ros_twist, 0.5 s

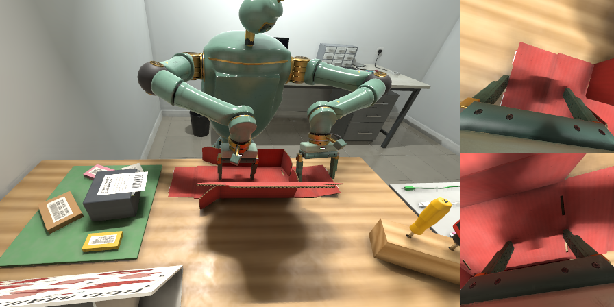R 537 -74 15, 0 0 -100, -3 -100 0, 100. L 555 204 20, 35 5 -94, 4 -100 -4, 110. Base. Camera 1064 -170 498, -80 11 -59, 9 99 5

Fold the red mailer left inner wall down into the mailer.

right_twist: {linear: {x: 0.000, y: 0.000, z: 0.000}, angular: {x: 0.00, y: 0.00, z: 0.00}}
right_gripper: {position: 0.100}
left_twist: {linear: {x: 0.001, y: -0.023, z: 0.043}, angular: {x: 0.21, y: 0.13, z: 0.00}}
left_gripper: {position: 0.110}
cmd_vel: {linear: {x: 0.000, y: 0.000}, angular: {z: 0.000}}
